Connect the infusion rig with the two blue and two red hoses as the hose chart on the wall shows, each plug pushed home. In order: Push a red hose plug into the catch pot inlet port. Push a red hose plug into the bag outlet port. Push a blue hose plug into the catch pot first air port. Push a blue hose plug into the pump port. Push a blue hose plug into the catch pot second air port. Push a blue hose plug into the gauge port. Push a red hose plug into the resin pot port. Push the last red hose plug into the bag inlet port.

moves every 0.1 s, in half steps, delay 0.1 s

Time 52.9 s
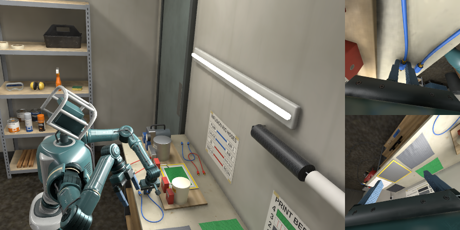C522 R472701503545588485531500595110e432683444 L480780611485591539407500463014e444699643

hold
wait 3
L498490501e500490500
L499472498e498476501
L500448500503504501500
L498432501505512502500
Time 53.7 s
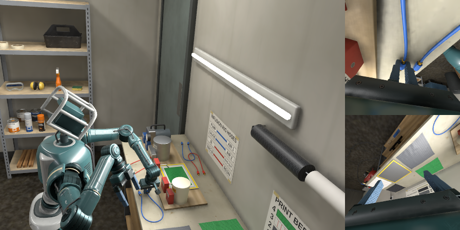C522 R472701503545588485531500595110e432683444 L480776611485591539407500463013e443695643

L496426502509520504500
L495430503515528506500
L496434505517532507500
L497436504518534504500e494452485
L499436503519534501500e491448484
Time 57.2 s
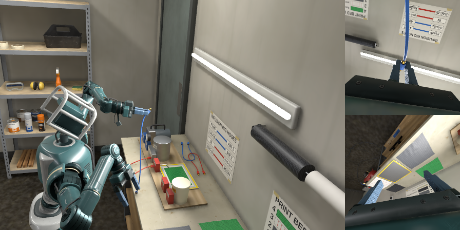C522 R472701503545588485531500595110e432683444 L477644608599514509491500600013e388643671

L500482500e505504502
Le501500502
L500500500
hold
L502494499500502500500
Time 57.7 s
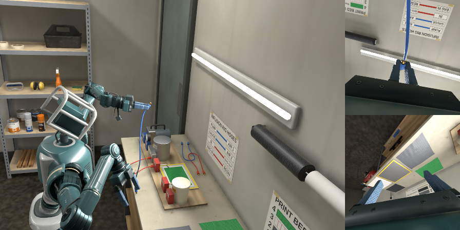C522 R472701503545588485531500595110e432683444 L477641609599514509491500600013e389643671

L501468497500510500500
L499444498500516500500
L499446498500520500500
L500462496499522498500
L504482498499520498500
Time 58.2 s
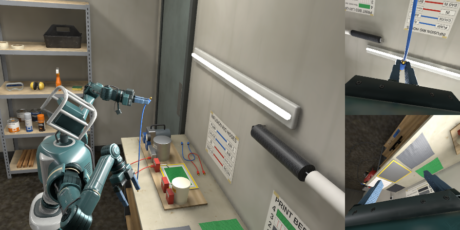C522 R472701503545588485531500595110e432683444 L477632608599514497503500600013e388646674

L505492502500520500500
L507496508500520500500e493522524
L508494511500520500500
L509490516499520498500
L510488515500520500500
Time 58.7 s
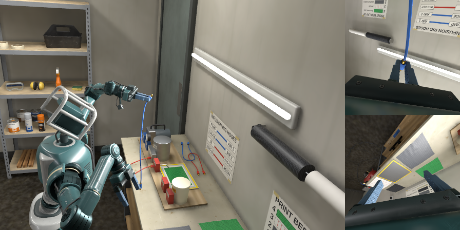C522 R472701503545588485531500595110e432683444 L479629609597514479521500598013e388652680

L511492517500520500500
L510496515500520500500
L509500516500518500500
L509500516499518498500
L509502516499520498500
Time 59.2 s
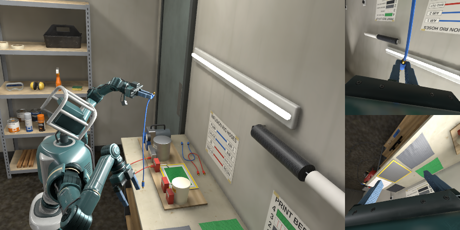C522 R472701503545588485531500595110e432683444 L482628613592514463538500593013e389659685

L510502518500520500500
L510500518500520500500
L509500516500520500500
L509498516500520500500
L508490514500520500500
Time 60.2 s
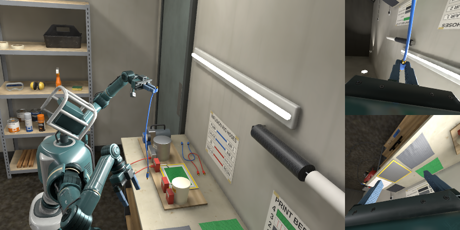C522 R472701503545588485531500595110e432683444 L485621619575513435566501575013e398666686

hold
hold
B500506500
B500513500
B500519500
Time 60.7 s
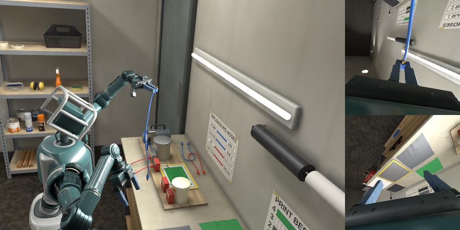C522 R472702504545588486531500595110e431683446 L485621620575514435566500576013e397666688

B500519499
B500513499
hold
hold
hold
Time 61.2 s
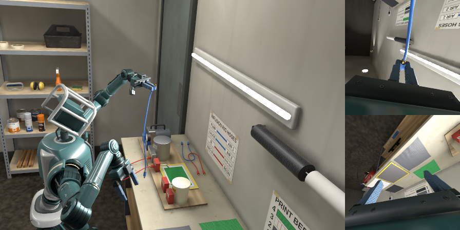C522 R470701510545588485531500595110e429683451 L483621627575513435566501575013e396666693

hold
hold
hold
hold
L500520509
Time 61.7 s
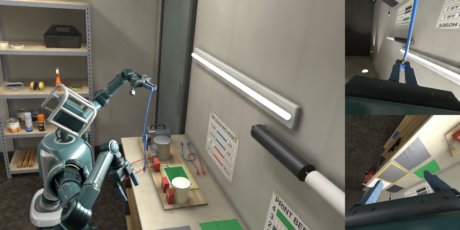C522 R470701510545588485531500595110e429683451 L483621626575513435566501575013e396666693

L500544521
L501570536
L496584548501500502500
L489584568506494506500e450546534
L483572585508486511500
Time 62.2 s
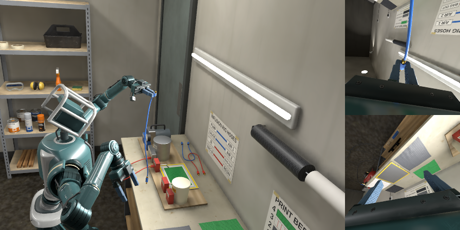C522 R470701510545588485531500595110e429683451 L483636635575514435565501576013e388677701

L475558596511480517500
L473554601513478520500
L472556602514476522500
L473564597512476523500
L475576591511476524500
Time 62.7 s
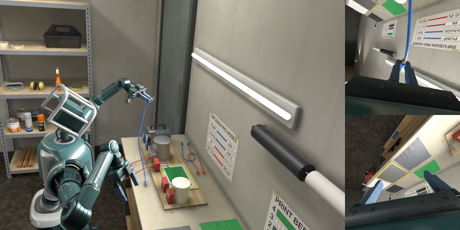C522 R470701510545588485531500595110e429683451 L477652661582533453549501587013e375683705

L478586580511476524500e454520507
L479594573509476525500
L477596563509476525500
L481606556507476526500
L480608552506476524500
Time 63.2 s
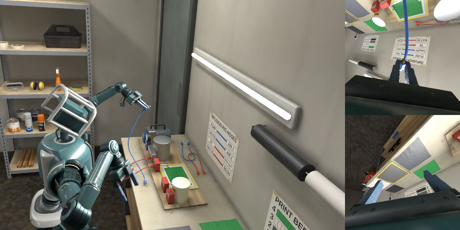C522 R470701510545588485531500595110e429683451 L471676681581553475529501596013e364690707

L482608546504476525500
L482608542504476525500
L482610542503476526500
L479610541503476526500
L479608541502476524500
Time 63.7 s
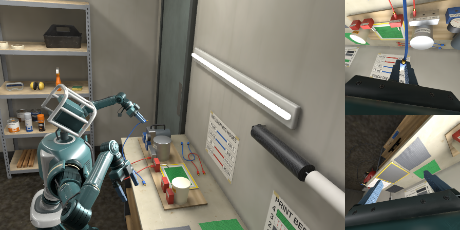C522 R470701510545588485531500595110e429683451 L466705693570571494507501600013e358696707

L479610541500476525500
L481610540498476526500
L483610539497476524500
L486610533498478522500e509504500
L492610527498484517500e512504500
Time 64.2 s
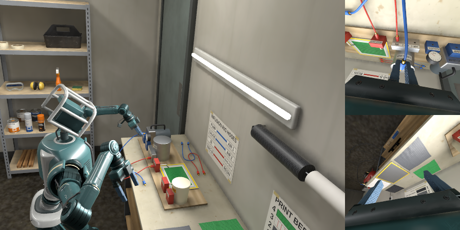C522 R470701510545588485531500595110e429683451 L461737704551586508483501599013e358699707

L499610523498488513500e519506501
L503608519499490510500e526508502
L507600512500490509500e532506501
L508586507499492507500
L509566504498494505500
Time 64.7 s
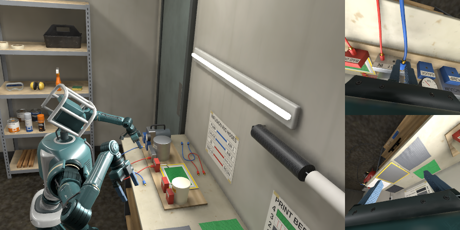C522 R470701510545588485531500595110e429683451 L462762708542590511474500597013e365700708

L506546503499496503500
L503522501501498502500
L500508500
hold
hold
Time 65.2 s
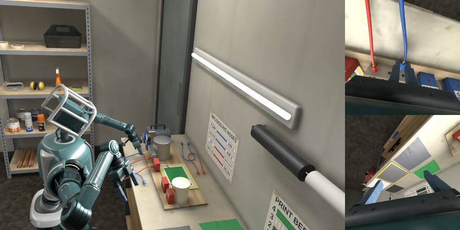C522 R470701510545588485531500595110e429683451 L464771709540591512472500596013e368701708

hold
L508498510
L515496519
L517496523499500498500
L514498522
L513498516
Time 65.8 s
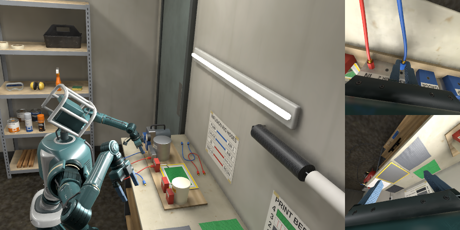C522 R470701510545588485531500595110e429683451 L467770714540591511472501596013e371701708

L515500507
L516500505502500499500
L516500505
L516500505
L519500506
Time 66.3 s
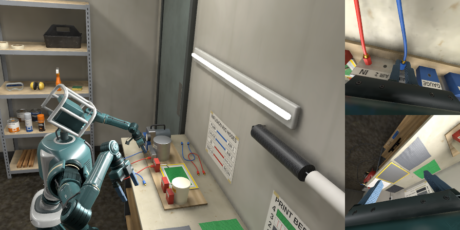C522 R470701510545588485531500595110e429683451 L470770715540591512472500596013e375701707

L523500508
L524500507
L528500510
L531502511
hold
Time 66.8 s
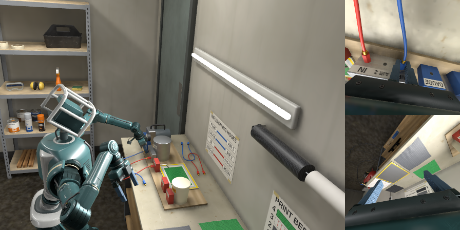C522 R469701510546588485531500595110e429683451 L472770715539592511472500596013e378702707

hold
hold
L516500505
L508500502
L502500499
L496500497
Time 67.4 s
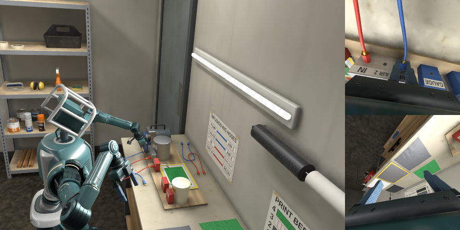C522 R470701510545588485531500595110e429683451 L472770715540591512472500596013e377702707

L496500497
hold
hold
L499500498498500501514
L502500499
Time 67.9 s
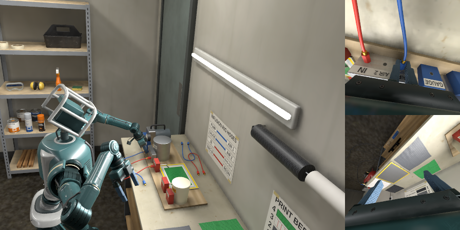C522 R470701510545588485531500595110e429683451 L472770715541591512472500596019e376702707

hold
L501496502
L495478498
L488454495
L483428489500504500500e473480501
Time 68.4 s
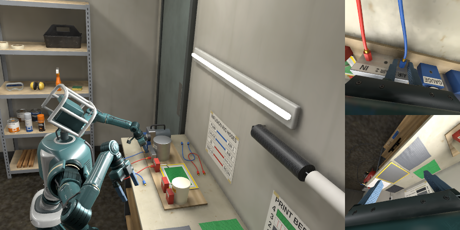C522 R470701510545588485531500595110e429683451 L471766715541591511472501596027e374701707

L482412485500512500500e473476501
L490406478500524500500
L496412475498534501500
L499412469498538501500
L499416462499538498500
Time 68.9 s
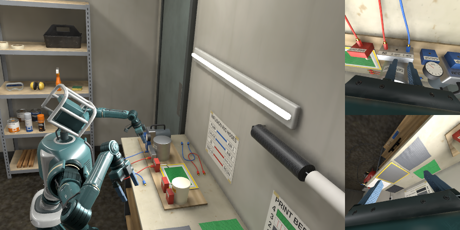C522 R470701510545588485531500595110e429683451 L469742709542591502494500600027e370696708

L498426446500538500500
L499440432500538500500
L499458419498538501500
L498476408498538501500
L497490403500538500500e512486498
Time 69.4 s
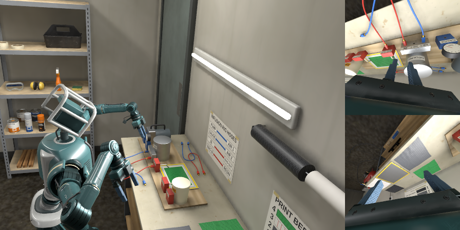C522 R470701510545588485531500595110e429683451 L468728690540591487529500596027e372693707

L497500406500538500500
L496500404499538498500
L495504403497538499500
L496508404498538501500
L496520409500536500500
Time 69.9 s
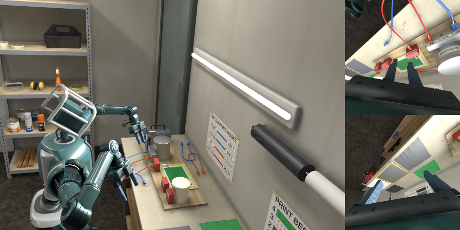C522 R470701510545588485531500595110e429683451 L466729665534591474560501580027e377691706

L496540413500530500500
L496562422500520500500
L497584440500512500500e525510496
L498596458500508500500
L496594472500508500500
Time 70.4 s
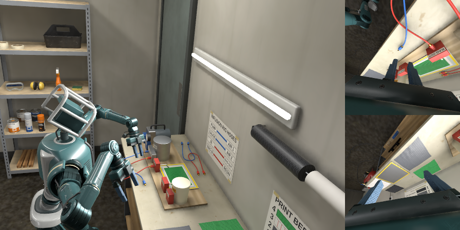C522 R470701510545588485531500595110e429683451 L464749646528591469574500568027e385694705

L496584480500506500500
L497562486500504500500
L497544490
L500524496500502500500
hold
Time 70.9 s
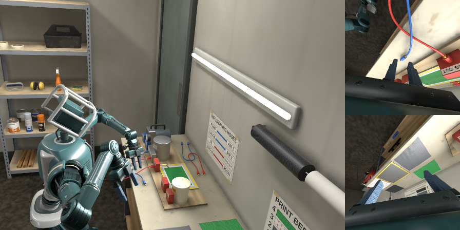C522 R470701510545588485531500595110e429683451 L464761643527591468576501565027e388699705

hold
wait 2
L507504496503506501500
L516510491506514503500
L524514485511524508500
L529516482514530508500
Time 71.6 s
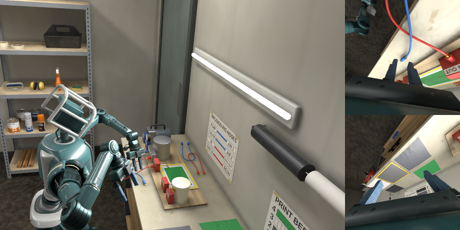C522 R470701510545588485531500595110e429683451 L467763641522593469582500557027e395699703

L529518482515530507500
L525516484514526508500
L520512487510520506500
L516508491506514503500e532490480
L507504496505508502500e518490488
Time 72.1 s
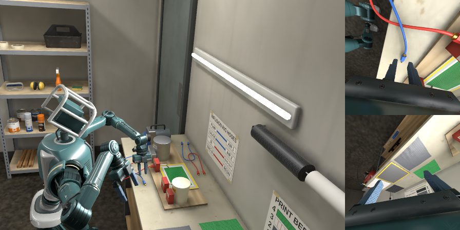C522 R470701510545588485531500595110e429683451 L472767637510596476592500539027e408699696

hold
L500500500500500500500
hold
hold
hold
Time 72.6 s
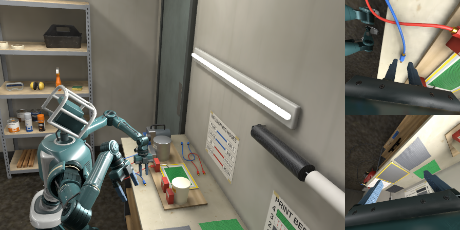C522 R470701510545588485531500595110e429684451 L473767637509597477593500537027e409698695

L503518496e507498496
L505536493
L506548490
L503550489
L504538491
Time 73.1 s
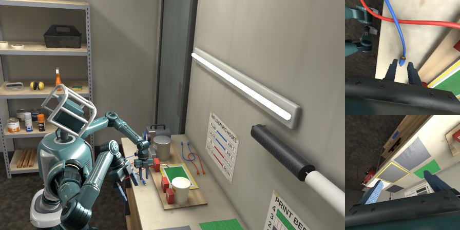C522 R470701510545588485531500595110e429683451 L474776635509597477593500537027e412701693

L503528494
L503514496
hold
L500500500
hold
L500500500500500500472
hold
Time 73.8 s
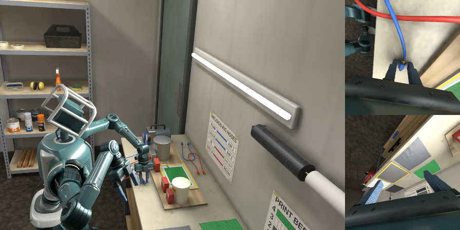C522 R470701510545588485531500595110e429683451 L474779634509597477593500537027e413703692

hold
hold
hold
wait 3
L500496500
L500482500
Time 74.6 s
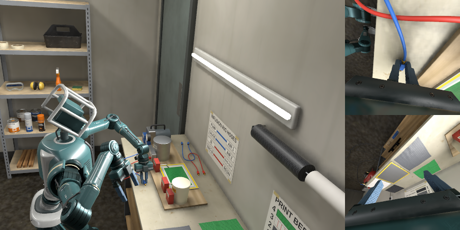C522 R470701510545588485531500595110e429683451 L474779634509597477593500537015e413703692

L499462503500498500500
L499434510499490498500
L494416519497480499500e471458518
L491410537496472500500
L485416556496468500500
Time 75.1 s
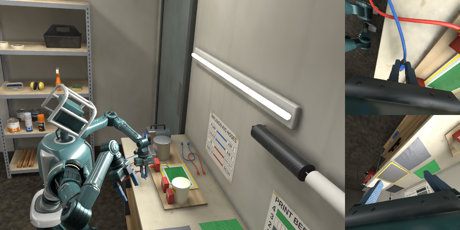C522 R470701510545588485531500595110e429683451 L474764637513596477589500546015e407695696

L479440578496466497500
L474464594496466497500
L472484602496466497500
L472496604497466499500e424504523
L472500607499466498500e424504519
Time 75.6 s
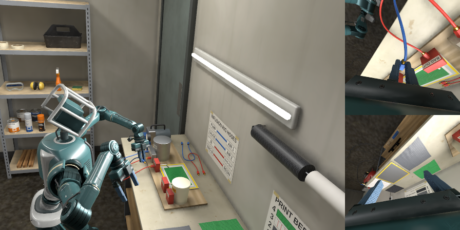C522 R470701510545588485531500595110e429683451 L468753660522595479570500571015e386694705

L472500607498466496500e428510514
L470502608498464496500e432510510
L472502607498464496500
L473500608498466496500
L470500608498466496500
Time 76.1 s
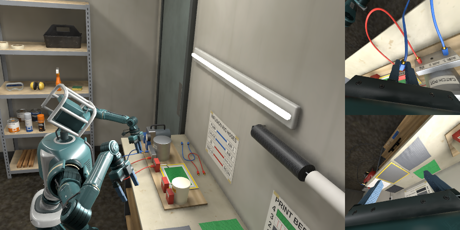C522 R470701510545588485531500595110e429683451 L461753692531594485541501591015e368697708

L470500608501466497500
L470500608501466497500
L471500609500464496500
L471500609500464496500
L471500605501466497500
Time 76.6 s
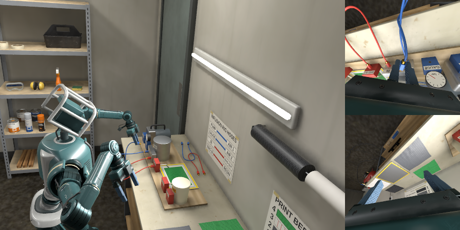C522 R470701510545588485531500595110e429683451 L453753721537593496510501599015e358699707

L471500605501466497500
L470502608502466495500
L472506607502466495500
L479522603503472496500
L488542591502478499500e533498502
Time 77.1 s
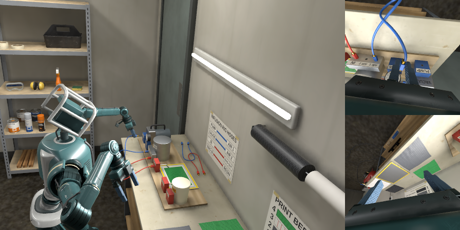C522 R470701510545588485531500595110e429683451 L447754746540591506483501598015e359700707

Re497496499 L499562564502484499500e539500504
L509568538502490499500
L514558517504494498500
L512544505502496499500
L505524502
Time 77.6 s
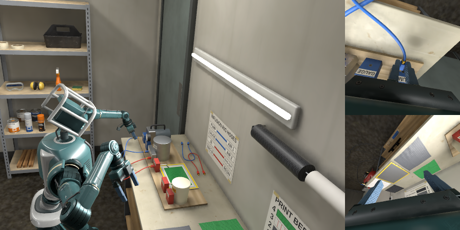C522 R470701510545588485531500595110e429682451 L448769759541591512472500596015e367702708

hold
hold
hold
hold
L509500509
L519500519
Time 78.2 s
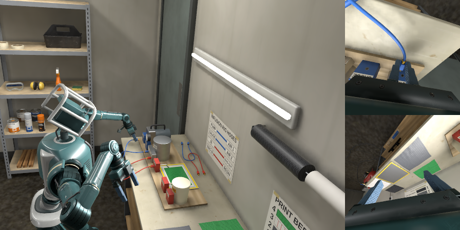C522 R470701510545588485531500595110e429682451 L449771759541591512472500596015e369702708

L524500523
L520500521501498502500
L517498514
L515500507
L516500505
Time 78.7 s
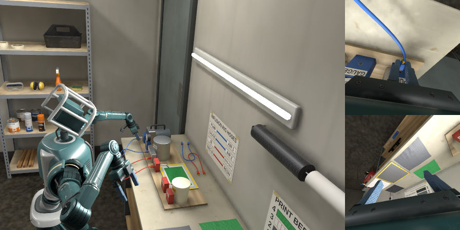C522 R470701510545588485531500595110e429682451 L454771763540591512471500596015e378704707

L516500505
L517500507
L521498505501500497500
L523498508
L524498507
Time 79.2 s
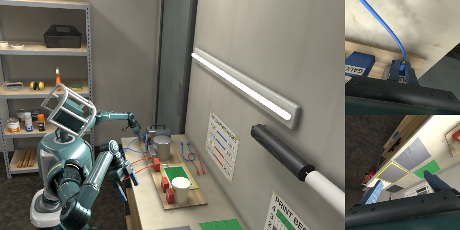C522 R470701510545588485531500595110e429682451 L457771764539591512471500596015e384705706

L528498510
L533498510
hold
hold
hold
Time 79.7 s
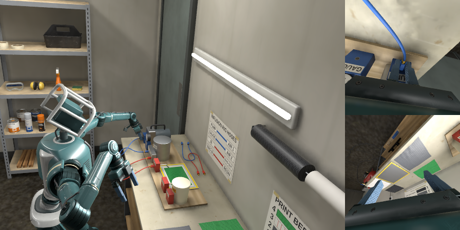C522 R469701510546588485531500595110e429682451 L459771765538592511471501596015e389706704

L516498505
L508498502
L503498501
L497498499
L496498497
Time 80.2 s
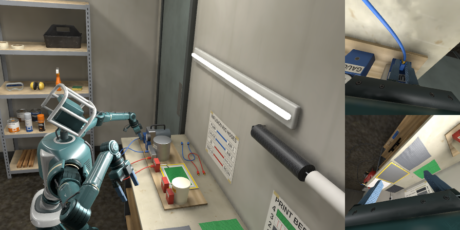C522 R470701510545588485531500595110e429682451 L459771765540591512471500596015e385705706

hold
hold
L502496499500500500513
L503496501
L503498501
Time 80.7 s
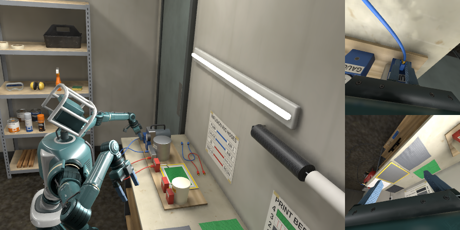C522 R470701510545588485531500595110e429682451 L459771765540591513470500596023e384705706

L500498500
L496482497
Re500502500 L492458498e482474505
L486432492e467462507
L483416482498500501500
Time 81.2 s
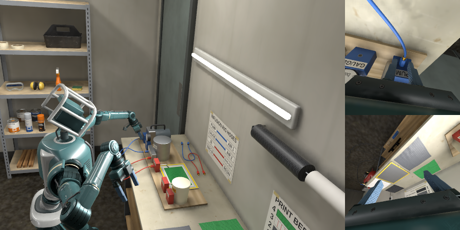C522 R470701510545588485531500595110e429683451 L458762764540591513471500596028e380701707

L473416463
L467424443
L463444424
L461460412
L460472406498502501500
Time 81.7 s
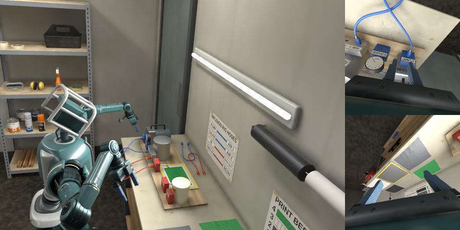C522 R470701510545588485531500595110e429683451 L450745751540591513470499595028e358698707

L459476404
L458476402
L458476402
L459476404
L462476405
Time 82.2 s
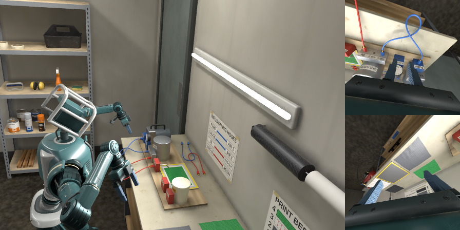C522 R470701510545588485531500595110e429683451 L437737723540590513471499596028e341704704

L465478414
L470482428e475520488
L476486443
L485490460
L492496477
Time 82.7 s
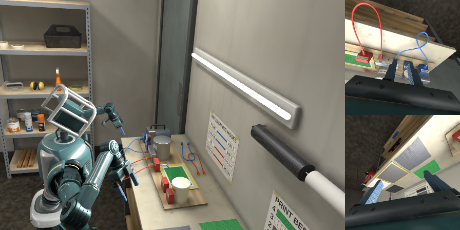C522 R470701510545588485531500595110e429683451 L429733707541590513471499596028e335708701

hold
L500500500
hold
hold
B500501499
